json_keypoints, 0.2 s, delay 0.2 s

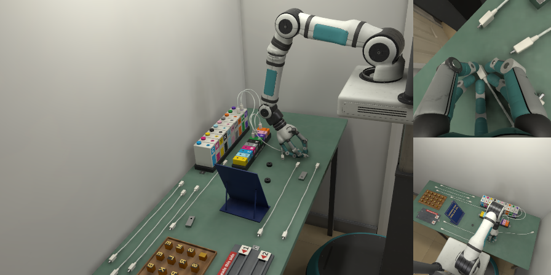R 361 -41 818, -63 4 -77, 77 -5 -63, 20, tips 0 -22 146, 21 -7 147, 12 11 143, -12 11 144, -21 -7 147. Base. Camera -80 1467 1775, 46 -75 -48, -87 -48 -10
{"arm": {"points": [436.4, -45.3, 910.5, 345.0, -39.7, 830.4, 376.3, -41.7, 804.8], "thumb": [0.0, -22.2, 146.4], "index": [20.6, -6.8, 146.7], "middle": [11.9, 10.9, 143.4], "ring": [-12.4, 10.5, 143.8], "little": [-20.8, -6.7, 146.7]}, "base": [0.0, 0.0, 0.000]}

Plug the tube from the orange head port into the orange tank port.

{"arm": {"points": [433.2, -44.8, 893.1, 339.8, -39.4, 814.7, 374.3, -41.5, 786.2], "thumb": [0.0, -19.2, 146.4], "index": [17.1, -5.3, 146.7], "middle": [11.1, 15.6, 147.1], "ring": [-10.7, 15.5, 147.3], "little": [-17.3, -5.2, 146.7]}, "base": [-0.1, 0.0, 0.000]}
